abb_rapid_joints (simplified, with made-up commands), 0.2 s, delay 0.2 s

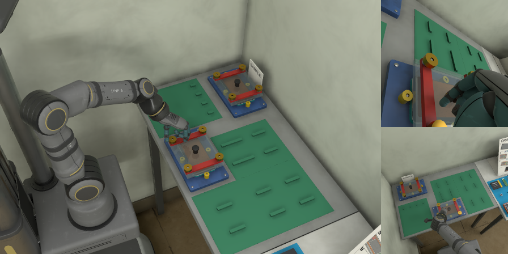R joints 0 -15 31 134 -35 49 88, 367 92 859, -1 0 -100, 81 -58 0, 28, tips -3 8 102, 13 61 105, 5 36 62. Torso joints 396. Base. Camera 89 -765 1923, 23 62 -75, 94 -35 0
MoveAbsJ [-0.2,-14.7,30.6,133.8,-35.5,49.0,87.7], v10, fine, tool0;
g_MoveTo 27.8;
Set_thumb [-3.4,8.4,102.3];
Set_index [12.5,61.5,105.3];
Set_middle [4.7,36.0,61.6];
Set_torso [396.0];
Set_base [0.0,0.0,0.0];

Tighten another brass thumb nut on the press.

MoveAbsJ [-2.2,-19.6,30.5,137.4,-32.5,49.4,87.5], v100, fine, tool0;
g_MoveTo 17.2;
Set_thumb [14.7,18.5,104.8];
Set_index [12.0,60.9,105.3];
Set_middle [4.7,36.2,61.9];
Set_base [0.2,0.1,0.0];
